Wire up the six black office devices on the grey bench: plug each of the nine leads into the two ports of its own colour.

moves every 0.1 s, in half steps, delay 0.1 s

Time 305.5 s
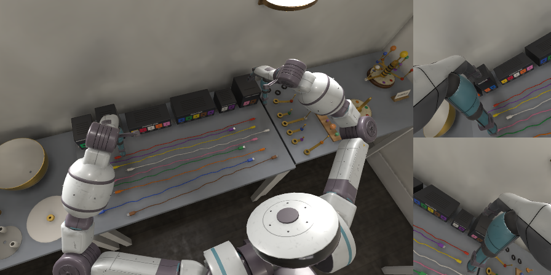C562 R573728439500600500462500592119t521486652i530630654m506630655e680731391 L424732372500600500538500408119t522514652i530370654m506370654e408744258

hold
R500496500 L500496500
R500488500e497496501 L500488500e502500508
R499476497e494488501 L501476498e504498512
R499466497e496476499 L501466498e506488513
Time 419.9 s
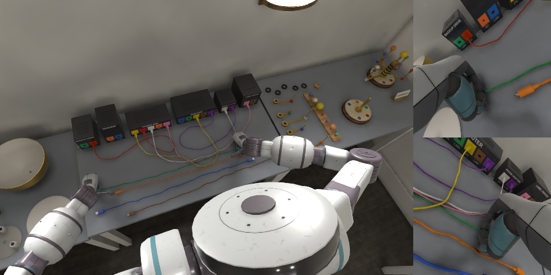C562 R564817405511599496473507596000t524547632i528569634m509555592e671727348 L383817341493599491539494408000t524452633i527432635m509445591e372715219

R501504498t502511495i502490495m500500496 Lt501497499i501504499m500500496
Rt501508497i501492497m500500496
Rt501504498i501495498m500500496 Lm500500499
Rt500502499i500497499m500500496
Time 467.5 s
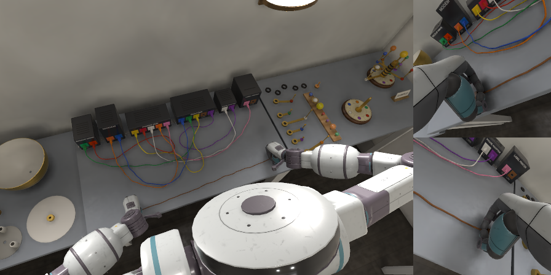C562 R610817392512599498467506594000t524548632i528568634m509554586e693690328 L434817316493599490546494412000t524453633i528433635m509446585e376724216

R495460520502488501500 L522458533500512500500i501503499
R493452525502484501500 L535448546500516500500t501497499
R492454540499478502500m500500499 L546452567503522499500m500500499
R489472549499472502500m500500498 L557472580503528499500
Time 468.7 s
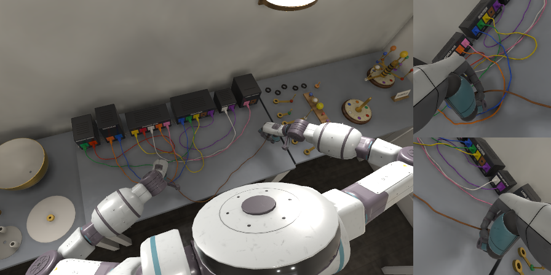C562 R603805418508600505424503565000t524548632i528569635m509554586e690692333 L464806360490599495497495400000t524452633i527433636m509445583e387750253

R486500557501468503500e475524540 L565498593503532497500t501497499i501504498m500501502
R486496559501466503500 L565496593503532499500m500501503
R484496558501466503500 L564498595503532499500m500500504
R484498556501466503500 L564496595503532497500
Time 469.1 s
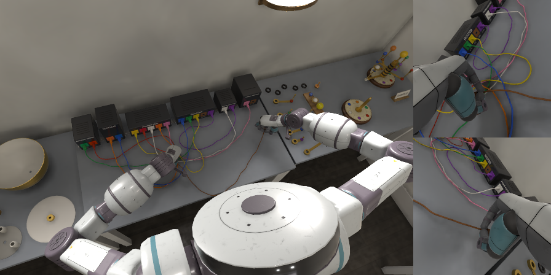C562 R600804431505600508411501546000t524548632i528569635m509554587e686697341 L477805379491600499475496403000t524452633i528433636m509446584e394755273

R486498557501468503500 L565498593503532497500e540494591
R486498557501468503500 L565498593503530497500e541488593
R486496557502466501500 L565498593503530499500
R486500557500466500500 L563500592503532499500
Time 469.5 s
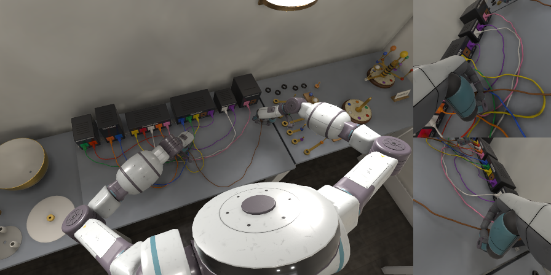C562 R597803442501600509403498524000t524548632i528569635m509554587e679704349 L491804399491600502453498412000t524452633i528433636m509445587e403754293

R485496560502468501500 L564496595503532497500
R485496560501468503500 L564496595503530497500
R488500557502468501500 L563498592503530497500
R491502554500470500500e434522555 L561500592503530499500
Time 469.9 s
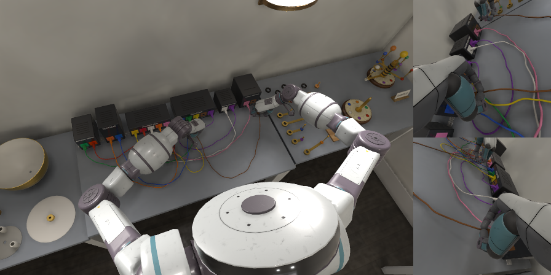C562 R594803454497599510400497500000t524548632i528569635m509554587e668712359 L504804419493600505435499424000t524452633i528433636m509445587e415751312

R500510549500474500500 L555508583503530499500
R509520541500478500500 L548520568503526499500
R515526529500484500500 L532526547503520499500
R513520522502490501500 L521524531503514499500
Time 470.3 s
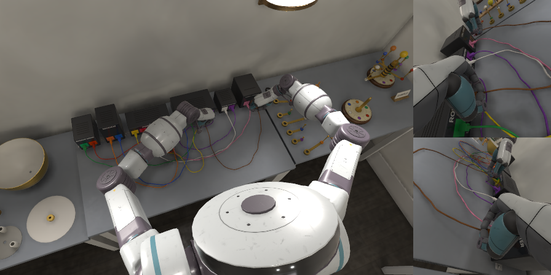C562 R593805464494599509402495481000t524548632i528569635m509554587e655717370 L516806436495600507420500440000t524452633i528433636m509445587e429746328

R509510512503494499500m500500501 L509514516503508499500
R501504503501498498500
Rm500500499 Lm500501501
hold
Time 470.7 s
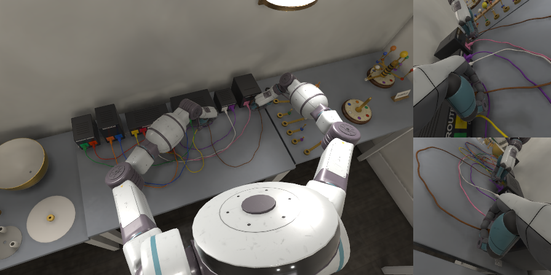C562 R595808467493599509403495475000t524548632i528569635m509554588e650720372 L519809440496600508416501445000t524452633i528433636m509445587e435746332

Rm500500498 Lm500500499
R501502504 L499502502500500494500
R499502508 L499502504500502489500m500500498
R497500509498500499500 L496502505500502483500
